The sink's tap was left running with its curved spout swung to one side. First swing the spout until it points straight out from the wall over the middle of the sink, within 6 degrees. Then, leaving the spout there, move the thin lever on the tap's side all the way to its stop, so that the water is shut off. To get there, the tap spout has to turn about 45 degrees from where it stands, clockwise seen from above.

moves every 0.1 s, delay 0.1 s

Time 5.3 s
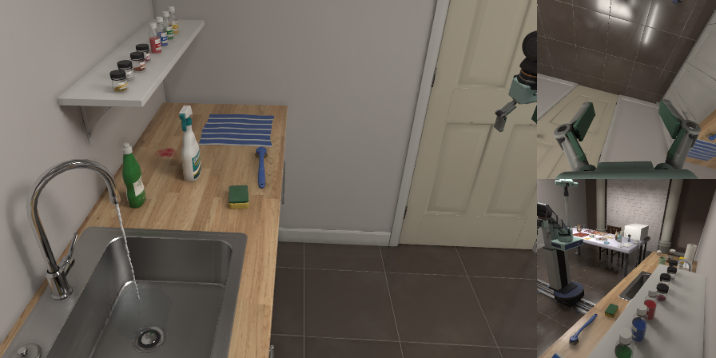C533 R662629509509599514403512479096e669584482

hold
R492499495500503502500
R480498488499509504500
R463496478498516508500
R448495470497522511500
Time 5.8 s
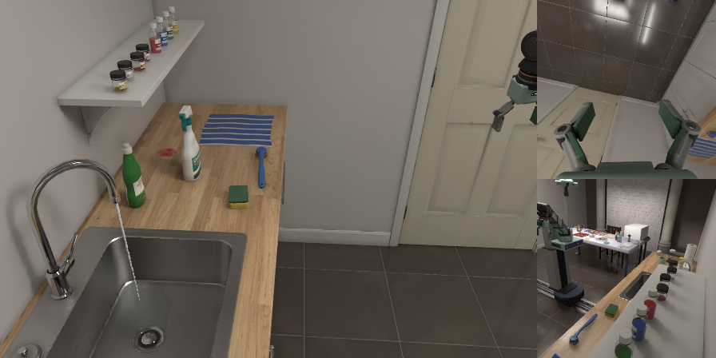C533 R659629507507599513402509483096e668584481

R438494464496526513500
R434494461495528514500
R432494460494529514500
R432495460493530514500
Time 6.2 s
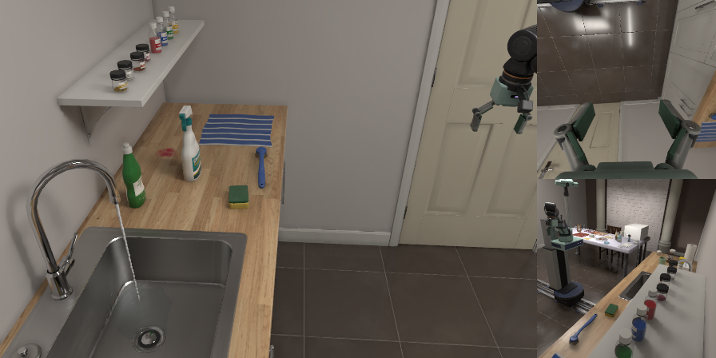C533 R640627496497600509401496511096e657582475

R431495459491530514500
R431495459490530514500
R431495459489531514500
R431495459488531513500
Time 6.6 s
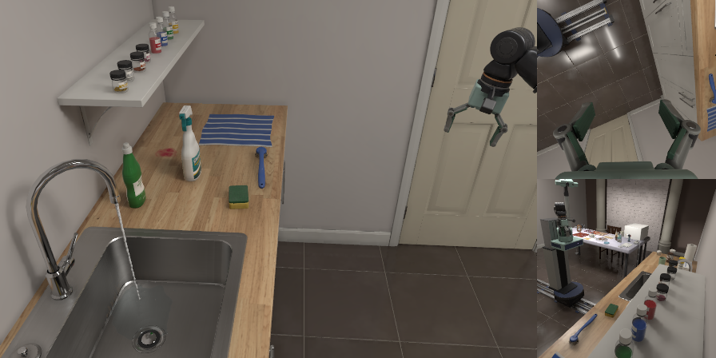C533 R618626484484599504411484543096e645581467

R431495460487532513500
R431495460486532512500
R433496461485531511500
R435496461484530510500
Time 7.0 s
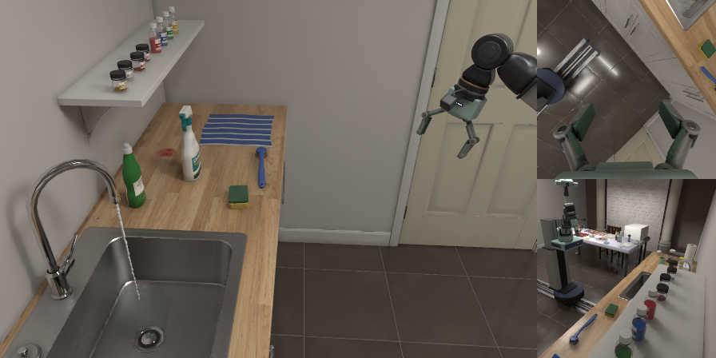C533 R599624473473596499431481570096e632581459

R441496465485528509500
R448497469486525508500
R462498477489518506500
R477499486
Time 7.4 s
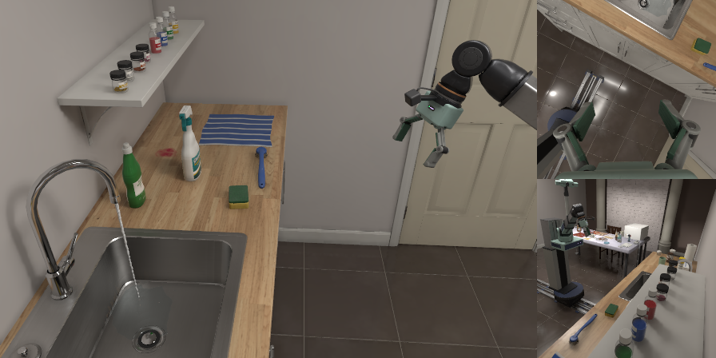C533 R578623460461592494460489591096e620581451

hold
hold
hold
hold
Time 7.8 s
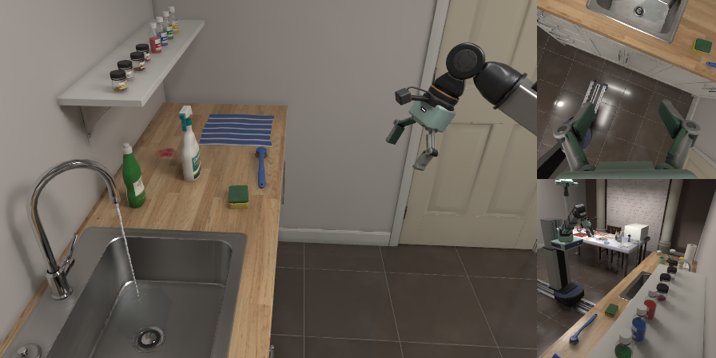C533 R574623458459591492466492594096e616582449

hold
B502500500
B508500500
B517500500
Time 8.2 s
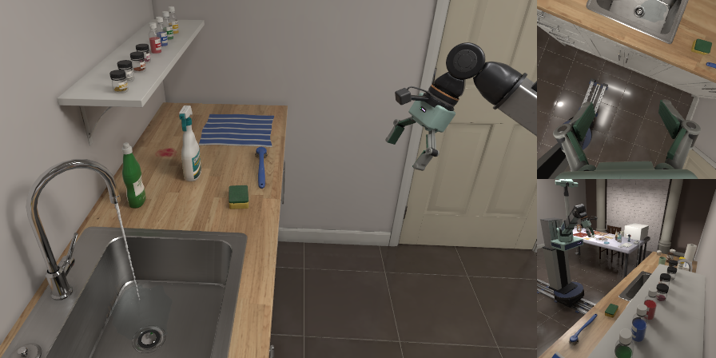C533 R573623458458591492466492594096e616582449

B525500500
B533500499
B541500499
B548500499
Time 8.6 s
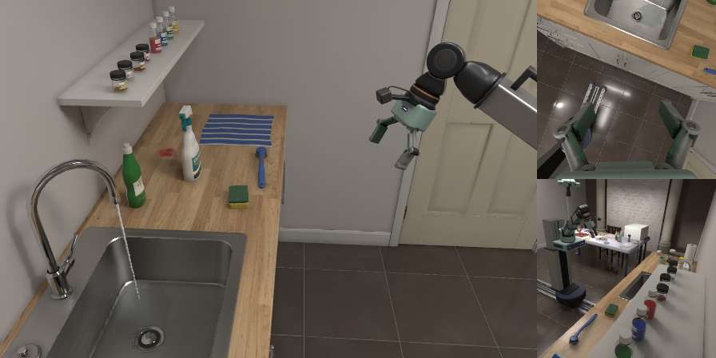C533 R564623459458591492466492594096e606582450

B554501500
B559501500
B563500499
B567500499
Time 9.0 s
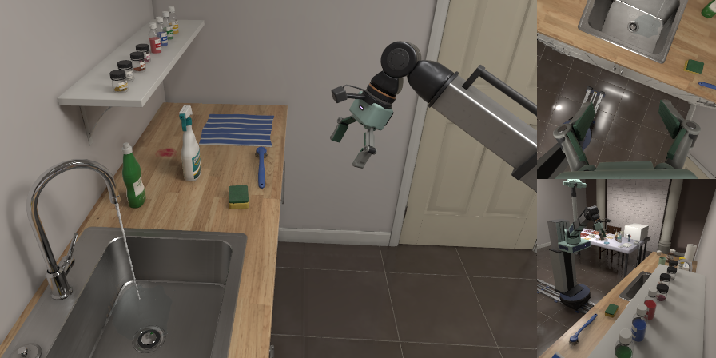C533 R539623460458591492466492594096e584582451

B570500499
B572501499
B573501499
B573500499
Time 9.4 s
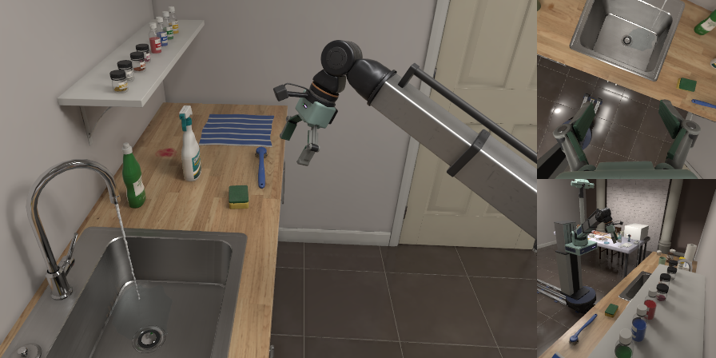C533 R513623462458591492466492594096e555582453

B572501499
B569501499
B566500500
B562501500
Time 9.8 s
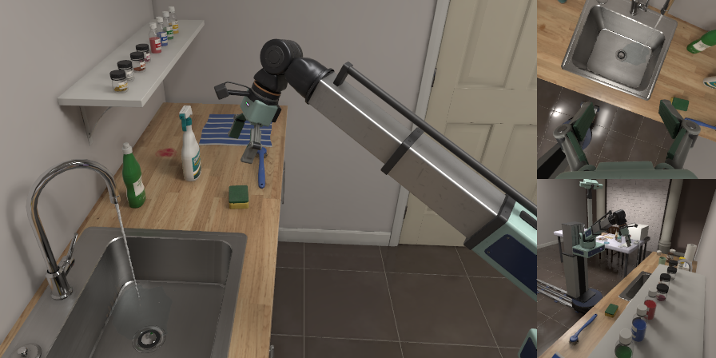C533 R479623465458591493467492594096e525582456

B558501499
B552500499
B546501499
B538501500
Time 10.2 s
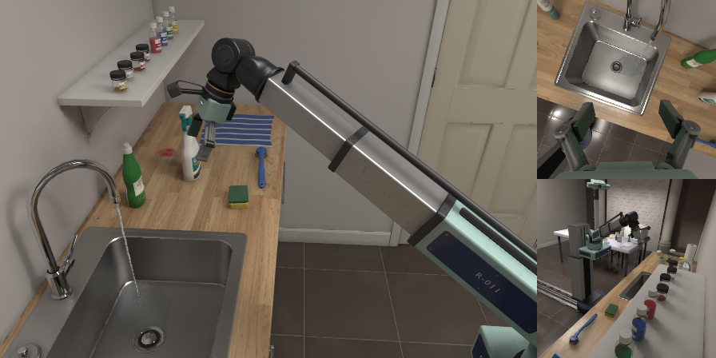C533 R456623467458591493467492594096e500582457

B531500500
B523500500
B515500499
hold
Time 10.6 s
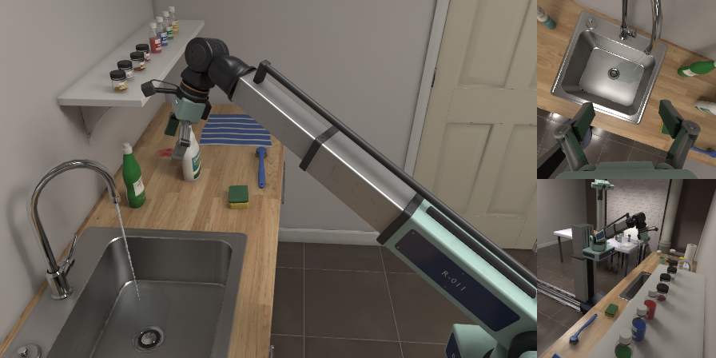C533 R444623467458591493467492594096e487582458

hold
hold
hold
hold
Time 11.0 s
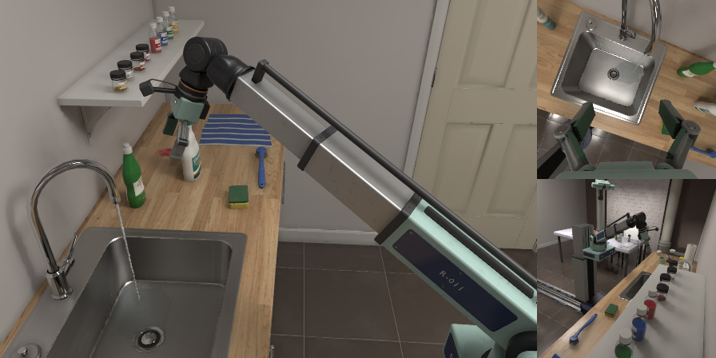C533 R443623467458591493467492594096e485582459

hold
hold
R485503501502495500500
R468506502504490501491
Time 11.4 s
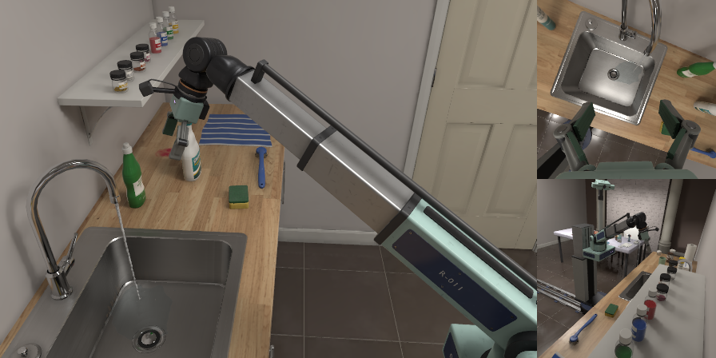C533 R443623468458591493467492594096e485582459

R449509505505487501500
R437511507506487501480
R432511509505487501500
R429511510505488501480
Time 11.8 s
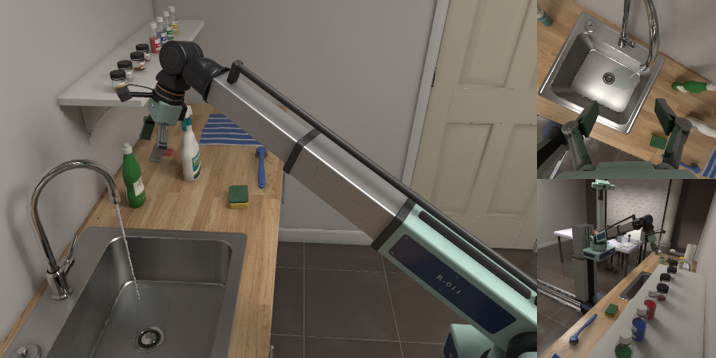C533 R428626469459591492455487588077e473583461

R429512508505488501500
R430515505505490501500
R435519499503493501500
R443521493
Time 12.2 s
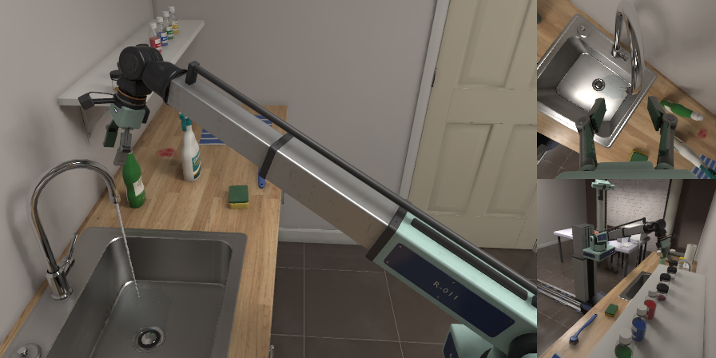C533 R408629472459591492445483582066e452586464

R456522490
R468518489
R481513491
hold
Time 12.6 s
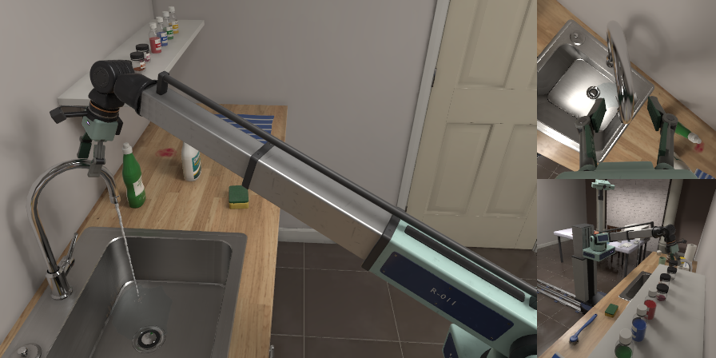C533 R392636469459591491443482580066e437591463

hold
R499500499500500500460
R500500500500500500460
R500500500500500500460
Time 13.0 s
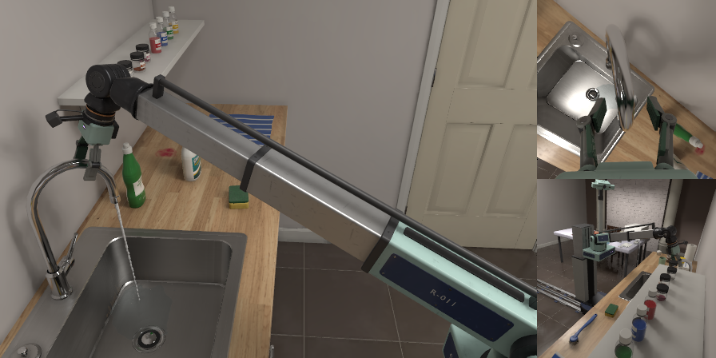C533 R390637468459591491443482580057e435593462

R500500500500500500460
R500499500500500500475
hold
hold
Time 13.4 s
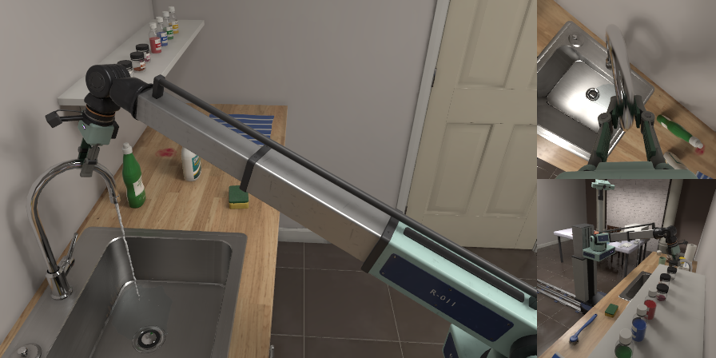C533 R390637468459591491443482580022e435593462

hold
hold
hold
hold
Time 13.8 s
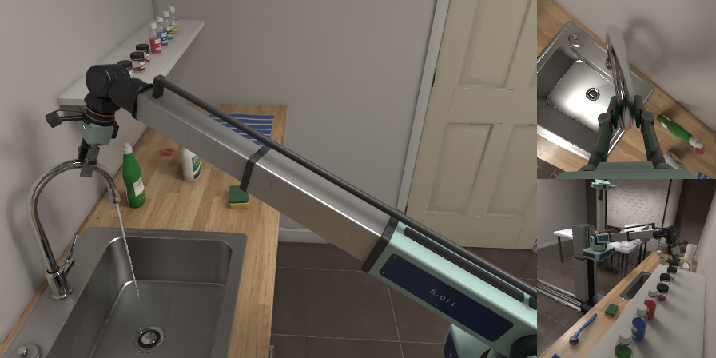C533 R390637468459591491443482580022e435593462

R500498500
hold
hold
hold
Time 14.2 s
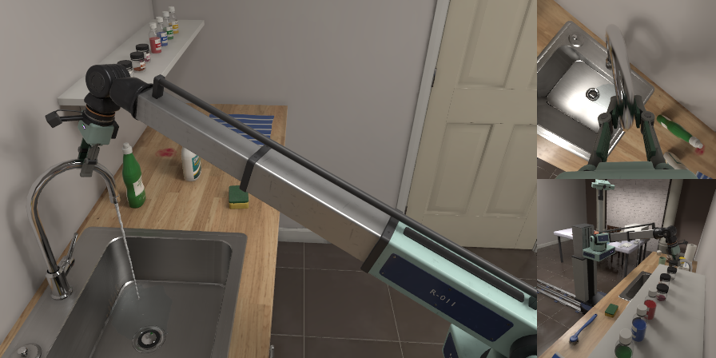C533 R390637468459591491443482580022e435593462

hold
hold
hold
R504498496500505500500
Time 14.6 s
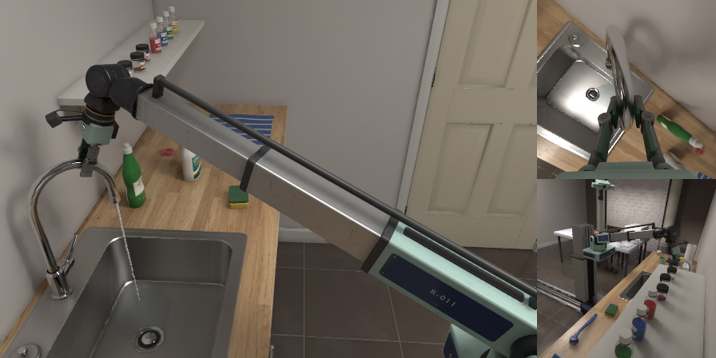C533 R390637468459591491443482580022e435593462

R507498491500509500500
R512498485500516500500
R514498480500520500500
R515498477500523500500
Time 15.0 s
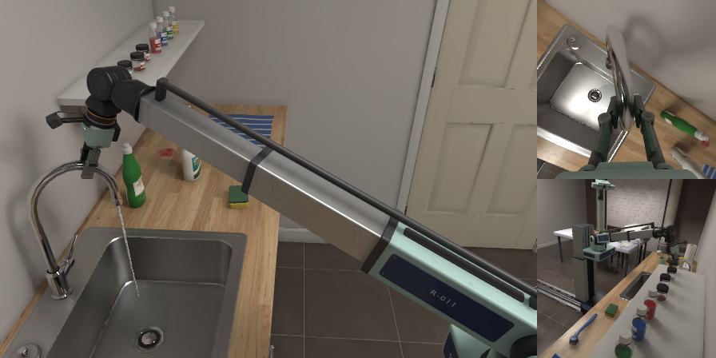C533 R392637466458591494449482584022e437593458

R514498475500524500500
R512498473500524500500
R510498473500524501500
R508498472500524501500
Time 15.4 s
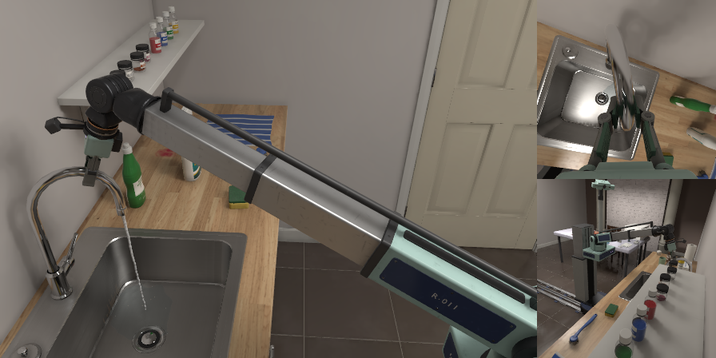C533 R397637458459591507475482595022e441593446

R506498471500524501500
R504498472500523500500
R502498474500522500500
R500498477500519500500
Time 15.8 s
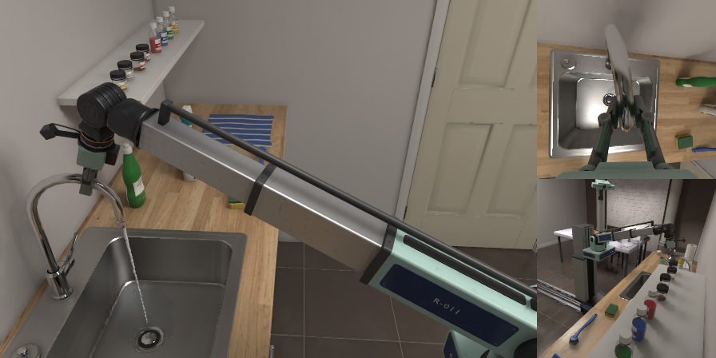C533 R399637449462591518501481598022e443594432

R499498482500515500500
R499498488500510500500
hold
hold
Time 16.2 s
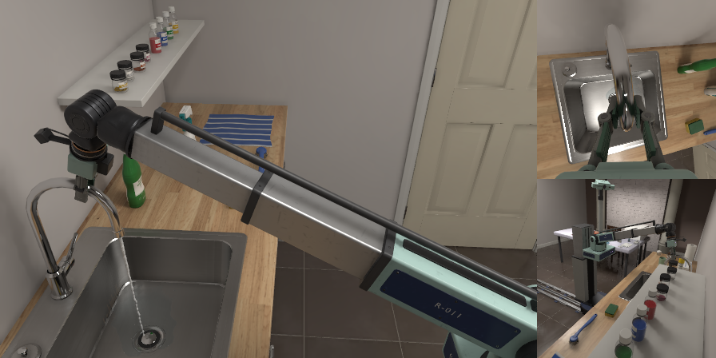C533 R399637443465591523516481597022e442594423

hold
hold
R498498500500500501540
R498498500500500501540
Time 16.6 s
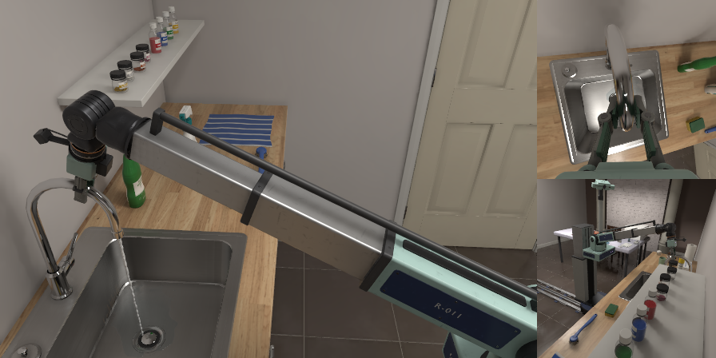C533 R399637443465591524517481597022e441594422

R499499500500500500540
R500501501500500500526
hold
hold
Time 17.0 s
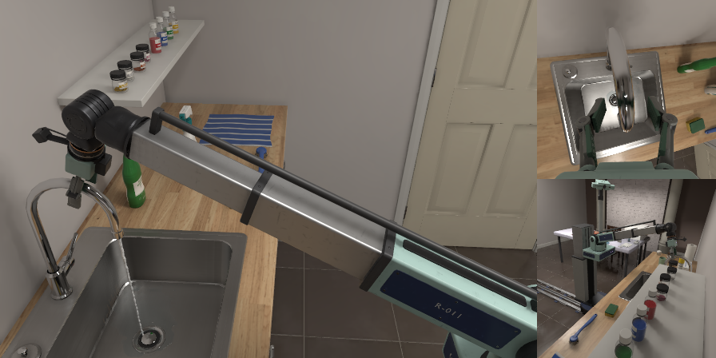C533 R399637443465591524517481597066e441593422

hold
hold
hold
hold
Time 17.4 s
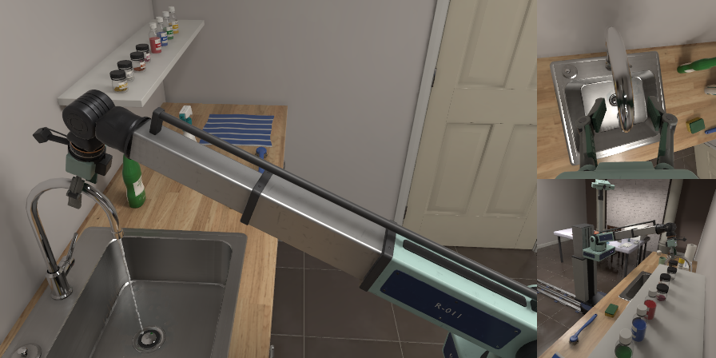C533 R399637443465590524517481597066e441594422

R500501500
hold
hold
hold
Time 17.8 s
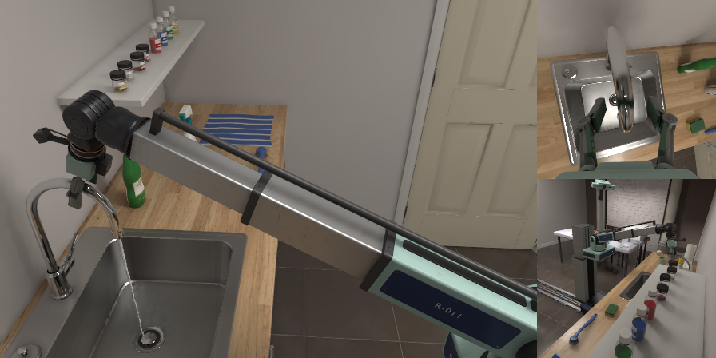C533 R399637443465590524517481597066e441594422

R509493497
R519485497
R532478503497499500500
R541477512493498499500
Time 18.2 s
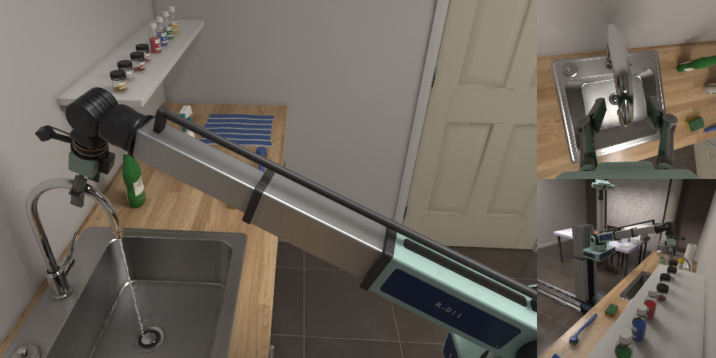C533 R402635443465590524517481597066e443592422

R541485524487497499500
R534494532482496499484
R522508536479495499500
R510520536477495499460
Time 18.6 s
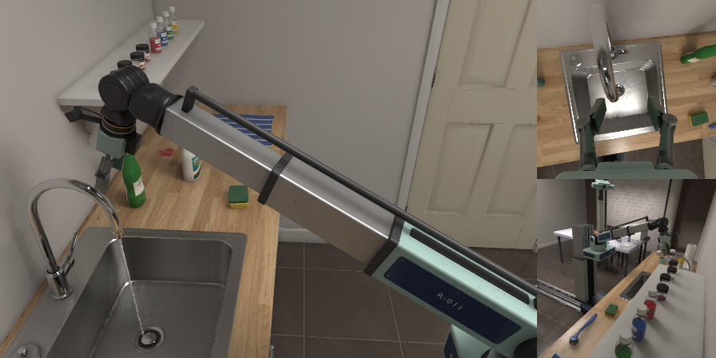C533 R414630450465593510514495599066e454587432

R497532531478495500460
R487542526479495500464
R479548520483496500500
R473553514487497500489
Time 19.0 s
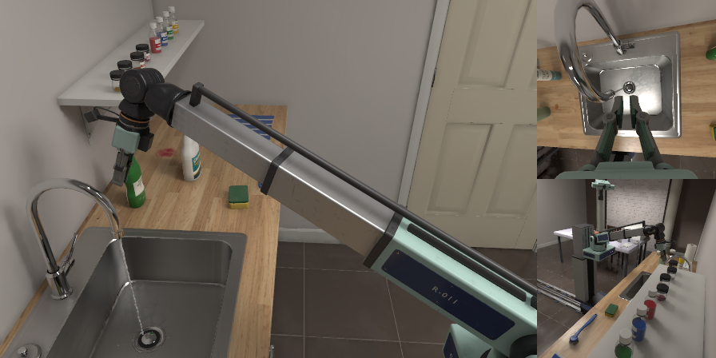C533 R414638458465593489509515598011e455593453

R470554509491498500500
R468555504494499500500
R467555502
R467555500
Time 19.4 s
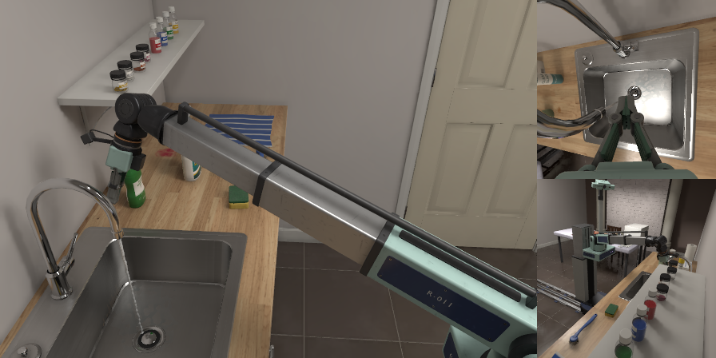C533 R405655462466591476506528596000e446609464

R467555498
R467554497
R469553497
R471549497
